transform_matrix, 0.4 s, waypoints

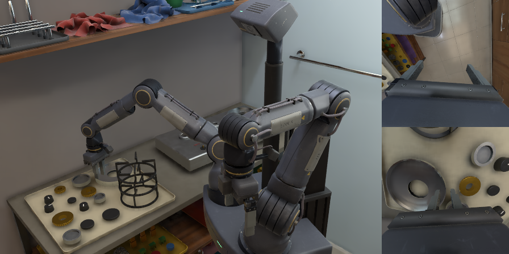R 504 -518 862, 0 0 -100, 75 66 0, 26. L 218 306 1168, 0 0 -100, 0 100 0, 110. Base. Camera 531 1015 1781, -25 -86 -44, -95 30 -5
right matrix: -0.663 0.749 0.002 0.504 0.749 0.663 0.004 -0.518 0.002 0.004 -1.000 0.862; gripper: 0.026
left matrix: -1.000 0.000 -0.002 0.218 0.000 1.000 0.000 0.306 0.002 0.000 -1.000 1.168; gripper: 0.110
base: 0.000 0.000 0.000

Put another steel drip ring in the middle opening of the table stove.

right matrix: -0.663 0.749 0.002 0.504 0.749 0.663 0.004 -0.519 0.002 0.004 -1.000 0.831
left matrix: -1.000 0.000 0.000 0.219 0.000 1.000 0.001 0.306 0.000 0.001 -1.000 1.168
